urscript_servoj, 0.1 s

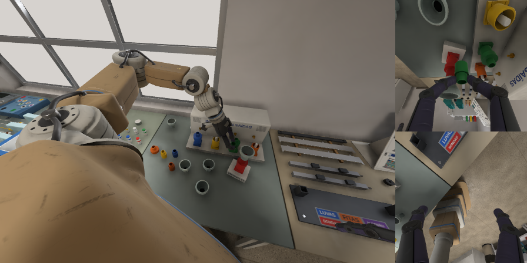R joints 137 17 -137 115 -44 34 -73, 337 -196 236, -10 3 -100, -27 -96 0, 126, tips 0 -74 146, 0 74 147. L joints 92 57 -98 114 -51 -3 1, 426 225 165, 30 -43 -85, 82 57 -1, 16, tips 0 18 146, 0 -15 146. Torso joints 557. Base. Head 48 45. Camera 73 61 608, 47 52 -72, 74 -67 0
servoj([2.3934, 0.3050, -2.3856, 2.0148, -0.7658, 0.5859, -1.2728]) # right
rq_move(0) # right
set_thumb([0.000, -0.074, 0.146]) # right
set_index([0.000, 0.074, 0.147]) # right
servoj([1.6119, 0.9922, -1.7187, 1.9958, -0.8981, -0.0468, 0.0157]) # left
rq_move(222) # left
set_thumb([0.000, 0.018, 0.146]) # left
set_index([0.000, -0.015, 0.146]) # left
set_torso([0.557])
set_base([0.000, 0.000, 0.0000])
set_head([0.8302, 0.7938])

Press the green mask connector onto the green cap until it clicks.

servoj([2.3923, 0.3047, -2.3859, 2.0146, -0.7657, 0.5860, -1.2729]) # right
servoj([1.6235, 0.9288, -1.6913, 1.8902, -0.9392, -0.1273, 0.1957]) # left
rq_move(252) # left
set_thumb([0.000, 0.003, 0.139]) # left
set_index([0.000, 0.007, 0.136]) # left
